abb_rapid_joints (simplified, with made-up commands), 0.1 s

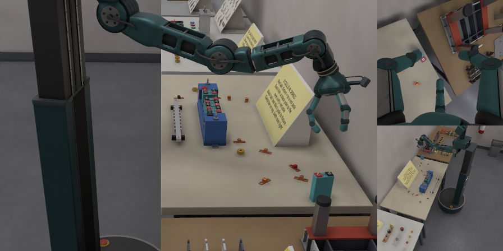R joints 8 67 44 11 -79 115, 742 -136 259, 15 -45 -88, -67 -70 24, 79, tips 0 -48 152, 42 24 152, -41 24 152. Torso joints 680. Base. Camera 495 -1419 856, -12 89 -44, 99 15 3
MoveAbsJ [8.1,67.4,44.3,10.8,-79.2,115.2], v10, fine, tool0;
g_MoveTo 79.4;
Set_thumb [0.0,-48.2,152.4];
Set_index [41.9,24.2,152.1];
Set_middle [-41.1,23.7,152.4];
Set_torso [679.5];
Set_base [0.0,0.0,0.0];

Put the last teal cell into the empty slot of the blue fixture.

MoveAbsJ [8.1,67.5,44.7,10.8,-79.6,115.3], v150, fine, tool0;
g_MoveTo 79.7;
Set_thumb [0.0,-47.9,152.4];
Set_index [41.7,24.1,152.2];
Set_middle [-41.4,23.7,152.5];
Set_torso [657.8];
